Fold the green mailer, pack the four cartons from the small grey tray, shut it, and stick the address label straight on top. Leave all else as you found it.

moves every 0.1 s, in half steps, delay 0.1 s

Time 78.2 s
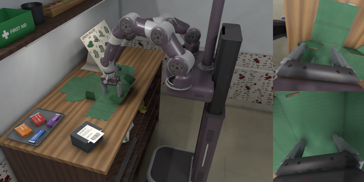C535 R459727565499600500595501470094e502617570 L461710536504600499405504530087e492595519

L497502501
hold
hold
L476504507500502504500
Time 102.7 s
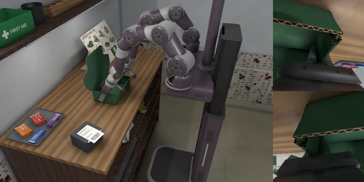C535 R462725597456587523466507406019e515612582 L443723542454588508471494404017e496610521

L505506498496496503492
L505506498496496503492
L504506500496496503492
hold
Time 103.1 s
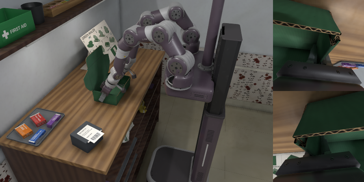C535 R462725597456587522466507406019e515612582 L443724542454588509471494405015e496610521

hold
hold
L503510499496496503507
L501516498497496505500
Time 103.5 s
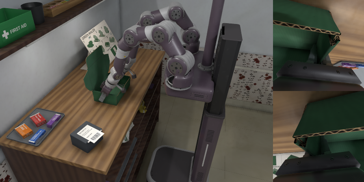C535 R462725597456587522466507406019e515612583 L443724542454588509471494405015e496610521

L501520498499498506507
L501520498499498506507
L501520498
L501522498
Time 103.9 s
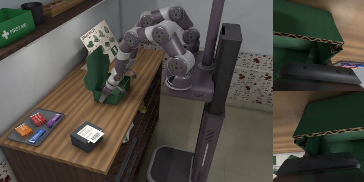C535 R462725597456587523466507406019e515612582 L443725542451587509471494404017e497613520

L501522498
L501524498
hold
hold
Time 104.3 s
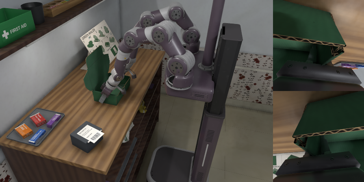C535 R462725597456587523466507406019e515612582 L443726542452587508472493404017e497613521

hold
L500522500499498506510
L500522500499498506506
hold
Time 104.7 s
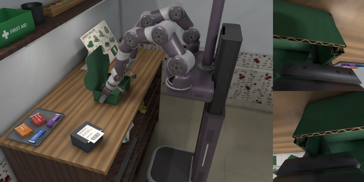C535 R462725597456587523466507406019e515612582 L443726542452587508472493404027e496613521

hold
hold
hold
hold
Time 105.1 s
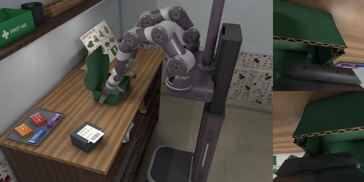C535 R462725597456587523466507406019e515612582 L443726542452588508472493404023e496613521

hold
hold
hold
hold
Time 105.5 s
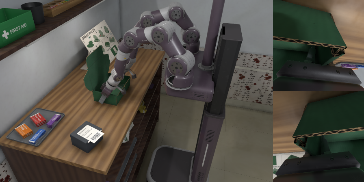C535 R462725597456587523466507406019e515612582 L443726542452588508472493404023e496613521

hold
hold
L499520497
hold
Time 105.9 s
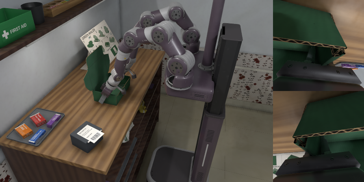C535 R462725597456587523466507406019e515612582 L443726542452588508472493404023e496613521

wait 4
Re459496496
R502508501504500502525 L501514498500500504521
R503500499501500498500 L503502499499500502500
R504492497494502494500 L504488500503498495500
